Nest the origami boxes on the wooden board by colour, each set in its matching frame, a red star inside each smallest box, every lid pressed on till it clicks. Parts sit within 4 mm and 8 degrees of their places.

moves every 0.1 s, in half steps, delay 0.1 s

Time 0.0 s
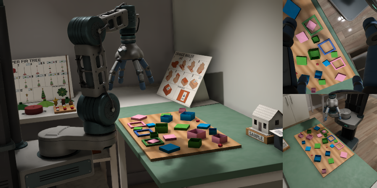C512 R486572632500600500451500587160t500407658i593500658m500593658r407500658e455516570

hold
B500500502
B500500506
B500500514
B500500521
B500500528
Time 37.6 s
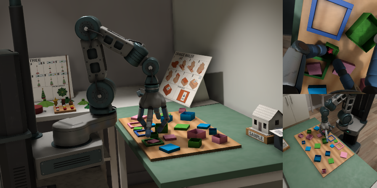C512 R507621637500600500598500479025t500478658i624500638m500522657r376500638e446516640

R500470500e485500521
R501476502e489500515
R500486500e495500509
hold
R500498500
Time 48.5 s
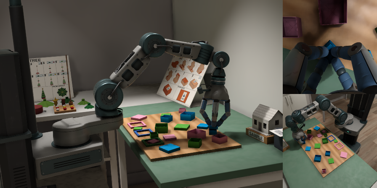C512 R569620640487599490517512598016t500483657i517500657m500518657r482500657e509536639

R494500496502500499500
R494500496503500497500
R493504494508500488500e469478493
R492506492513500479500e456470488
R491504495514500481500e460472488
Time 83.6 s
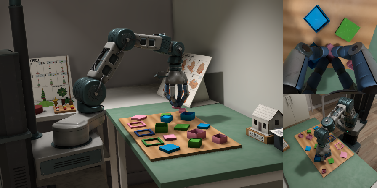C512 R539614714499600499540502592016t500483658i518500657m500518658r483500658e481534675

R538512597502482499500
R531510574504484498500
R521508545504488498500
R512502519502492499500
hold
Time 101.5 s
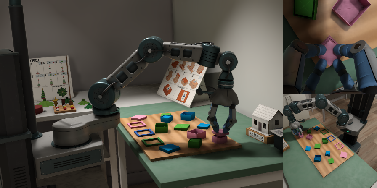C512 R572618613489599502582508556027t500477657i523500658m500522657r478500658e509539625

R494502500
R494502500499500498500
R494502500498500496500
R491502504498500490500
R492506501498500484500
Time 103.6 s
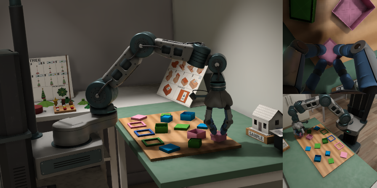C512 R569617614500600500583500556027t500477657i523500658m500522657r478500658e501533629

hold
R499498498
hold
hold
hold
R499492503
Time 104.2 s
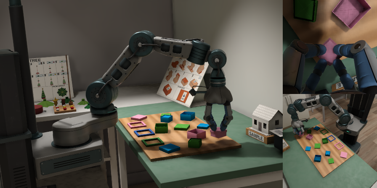C512 R569615614500600500583500556027t500477657i523500658m500522657r478500658e501533629

R490484508500498500500
R471478523500496500500
R446482537500494500500
R429490553500494500500
R422498558500494500500
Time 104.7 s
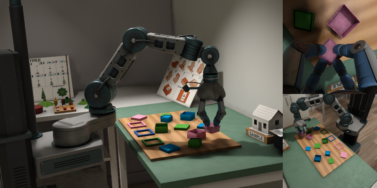C512 R559612621501600500581499559027t500477657i523500658m500522657r478500658e491527634

R436502548500494500500
R457502531500494500500
R480502515
hold
hold
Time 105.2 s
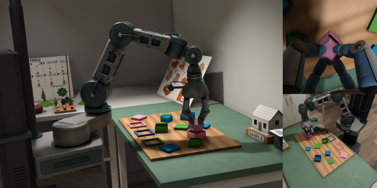C512 R549612628501600500579499562027t500477657i523500658m500522657r478500658e481523639

hold
R502508499499500503500
R500518500
R501526502
R500528500
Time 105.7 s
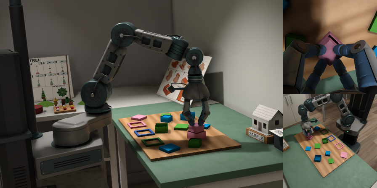C512 R550615628500600500579500562027t500477657i523500658m500522657r478500658e483524639

R500524500
R500520500
R500514500
R500508500
hold
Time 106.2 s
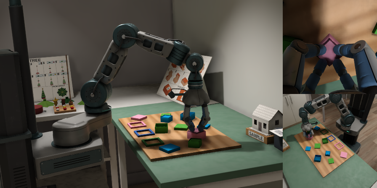C512 R550620628500600500579500562027t500477657i523500658m500522657r478500658e485525639

hold
R500500500
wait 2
Rt500503499i495500498m500496498r504500498
Rt500501500i499500499m500499499r501500499
Rt500498501i502500500m500503500r497500500
Rt500497500i504500500m500505500r495500500
Rt500497500
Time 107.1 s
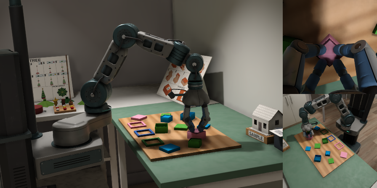C512 R550620628500600500579500562030t500475658i525500658m500524657r476500658e485525639

Rt500498500
Rm500501500
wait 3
R500492500
R502486504501498502500
R506484515500492500500e499506509
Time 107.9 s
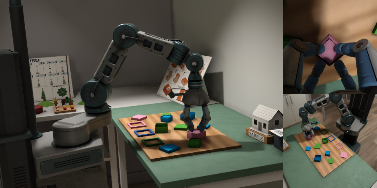C512 R550618629499600500578500562035t500473657i527500658m500527657r473500658e484525639

R514488533500484500500
R519492557500478500500
R527498575500476500500
R531504585500476500500
R532504588500474500500
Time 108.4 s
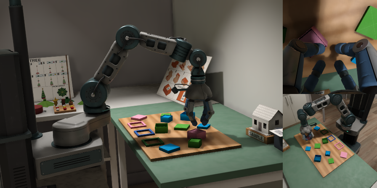C512 R555617644499600500566501575035t500473657i527500658m500527657r473500658e487528645

R532506586500474500500
R529506579500476500500
R523504560502478499500
R513502538502482499500
R508500518
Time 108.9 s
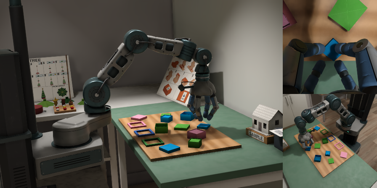C512 R562618661499600499549501587035t500473657i527500658m500527657r473500658e494533652

hold
hold
hold
hold
R499514498
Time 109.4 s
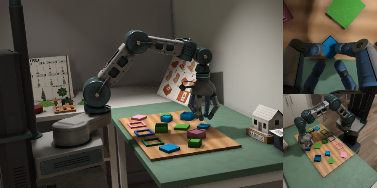C512 R562618662499600500548501588035t500473657i527500658m500527657r473500658e494533652

R499528498501500497500
R500534500
R498528501
R500520500
R500512500
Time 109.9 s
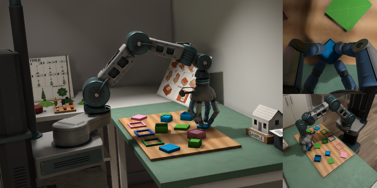C512 R562625662500600500548500588035t500473657i527500658m500527657r473500658e495534652

hold
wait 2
Rt500505500i494500500m500495500r505500500
R500502500
Rt500505500i494500500m500495500r505500500
Rt500505500i494500499m500498500r501500500
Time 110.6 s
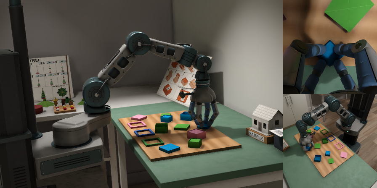C512 R562625662501600500548500588027t500478657i523500658m500524658r476500658e495534652

Rt500501500i494500500m500501500
Rt500502499i497500499m500497499r504500499
Rt500504498i494500497m500494497r507500497
Rm500494498
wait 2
R500490500
R496476502
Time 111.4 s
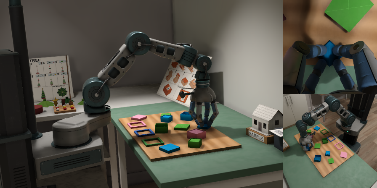C512 R562625662500600500548500588026t500478658i521500658m500523658r476500658e495534652

R485456511
R470446526
R449452545500502500500
R432466556
R421482565501502502500e433480532
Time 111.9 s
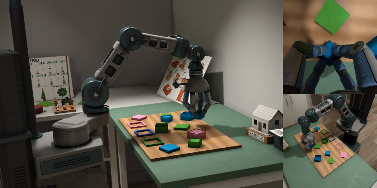C512 R552614671501600500549499587026t500478658i521500658m500523658r476500658e484528655

R419494566499502503500
R418502569498502501500
R420506568500502500500
R421506565
R429506560501502502500
